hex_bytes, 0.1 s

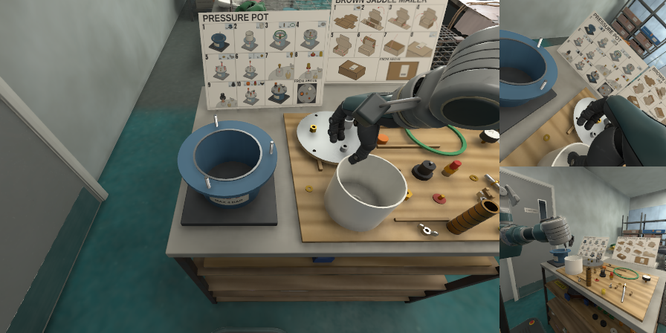R 178 317 296, 0 100 1, -28 -1 96, 41, tips 15 20 124, 23 75 125, 6 77 125, -10 40 66, -21 39 59. Base. Head 0 52. Camera 537, 0 79 62, 100 0 0

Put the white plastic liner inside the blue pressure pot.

72875E8998008087908068008008008008008008008008008017FF80E800800800800800800800800
